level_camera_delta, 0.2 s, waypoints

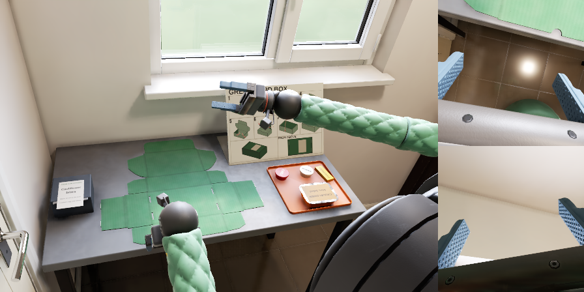R 48 521 895, -99 -11 -7, 13 -86 -50, 110. L -57 818 596, -11 92 39, 96 0 27, 110. Base. Camera 926, 5 62 78, 100 -9 0

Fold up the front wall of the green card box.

R468528529442517498500 L500500500 B500500500
